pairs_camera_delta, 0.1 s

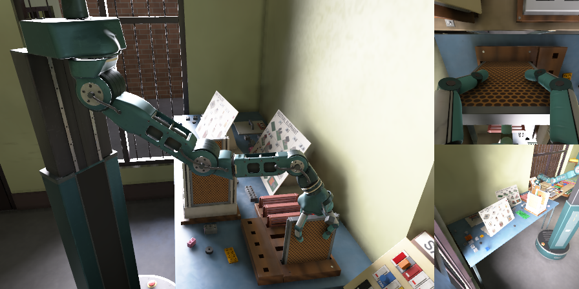R 292 271 931, 0 90 45, -93 -16 34, 75, tips 0 -46 152, 40 23 153, -40 23 153. Base. Camera 1565, -1 -90 -44

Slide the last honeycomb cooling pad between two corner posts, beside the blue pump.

position x=+0 y=+0 z=+0 grip=-5 thumb thumb_x=+0 thumb_y=+0 thumb_z=+0 index index_x=+0 index_y=+0 index_z=+0 middle middle_x=+5 middle_y=-3 middle_z=+3
